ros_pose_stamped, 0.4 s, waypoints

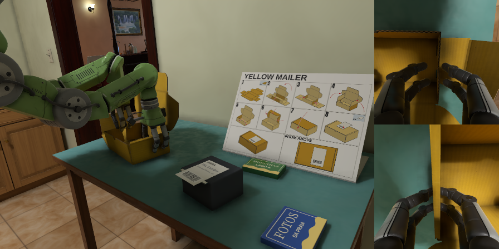R 522 -64 38, 5 -1 -100, 8 100 0, 2, tips 18 -9 145, 18 9 144, -18 9 144, -18 -9 144. L 510 158 78, 1 0 -100, 9 100 0, 27, tips 18 17 146, 18 -26 146, -18 -21 144, -18 21 144. Base. Camera 40 -821 388, 61 73 -29, 75 -66 -8
right_pose: {position: {x: 0.5217, y: -0.0645, z: 0.0377}, orientation: {x: 0.039, y: 0.999, z: -0.002, w: 0.026}}
right_gripper: {position: 0.0023}
right_thumb: {thumb_x: 0.0182, thumb_y: -0.0091, thumb_z: 0.1445}
right_index: {index_x: 0.0184, index_y: 0.0092, index_z: 0.1440}
right_middle: {middle_x: -0.0184, middle_y: 0.0090, middle_z: 0.1444}
right_ring: {ring_x: -0.0184, ring_y: -0.0094, ring_z: 0.1439}
left_pose: {position: {x: 0.5101, y: 0.1579, z: 0.0785}, orientation: {x: 0.047, y: 0.999, z: 0.000, w: 0.004}}
left_gripper: {position: 0.0269}
left_thumb: {thumb_x: 0.0181, thumb_y: 0.0167, thumb_z: 0.1458}
left_index: {index_x: 0.0184, index_y: -0.0261, index_z: 0.1455}
left_middle: {middle_x: -0.0184, middle_y: -0.0205, middle_z: 0.1443}
left_ring: {ring_x: -0.0184, ring_y: 0.0212, ring_z: 0.1438}
base: {forward: 0.0000, left: 0.0000, turn_left: 0.000}

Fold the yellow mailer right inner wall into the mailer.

right_pose: {position: {x: 0.5218, y: -0.0645, z: 0.0375}, orientation: {x: 0.039, y: 0.999, z: -0.002, w: 0.026}}
right_gripper: {position: 0.0000}
right_thumb: {thumb_x: 0.0182, thumb_y: 0.0192, thumb_z: 0.1252}
right_index: {index_x: 0.0184, index_y: -0.0296, index_z: 0.1163}
right_middle: {middle_x: -0.0184, middle_y: -0.0307, middle_z: 0.1147}
right_ring: {ring_x: -0.0184, ring_y: 0.0289, ring_z: 0.1162}
left_pose: {position: {x: 0.4862, y: 0.1058, z: 0.1120}, orientation: {x: 0.046, y: 0.999, z: -0.025, w: -0.001}}
left_gripper: {position: 0.0888}
left_thumb: {thumb_x: 0.0181, thumb_y: 0.0498, thumb_z: 0.1468}
left_index: {index_x: 0.0184, index_y: -0.0584, index_z: 0.1466}
left_middle: {middle_x: -0.0184, middle_y: -0.0558, middle_z: 0.1462}
left_ring: {ring_x: -0.0184, ring_y: 0.0571, ring_z: 0.1465}
base: {forward: 0.0002, left: 0.0001, turn_left: 0.000}
